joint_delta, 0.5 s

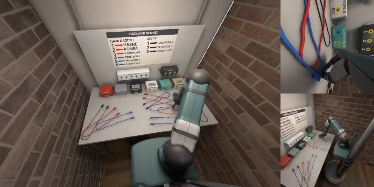R joints 30 54 111 -39 -55, 563 -310 15, 13 -65 -75, 98 19 1, 1, tips 15 35 124, 17 58 126, 7 44 67. Torso joints 724. Base. Head -7 50. Camera 16 164 811, 64 -8 -77, -12 -99 0

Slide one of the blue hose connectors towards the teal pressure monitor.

R492488518498500499t503519493i503478491m500501496 B500500500
